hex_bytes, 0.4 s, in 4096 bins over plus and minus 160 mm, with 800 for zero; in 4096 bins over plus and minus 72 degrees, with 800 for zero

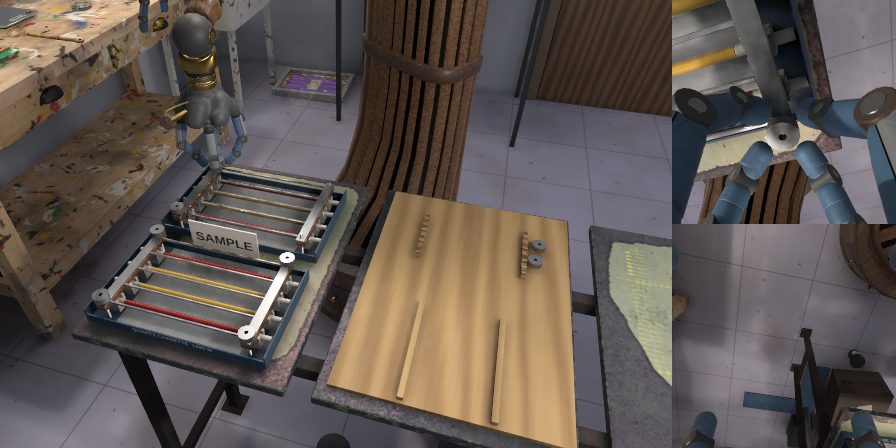R -420 493 1440, 0 100 0, 63 0 -77, 195, tips 0 -110 179, 109 0 179, 0 109 179, -109 0 179. L -277 661 1001, 0 100 0, -98 0 -20, 35, tips 0 27 178, 28 0 179, 0 -28 178, -27 0 179. Camera 730, 0 65 76, 100 1 0

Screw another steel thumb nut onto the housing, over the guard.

8008008008008008000008008008008008008008008008008008008008017FB7FF7FF7F8393D9F8007D68007BF8008017FE82B801842800800
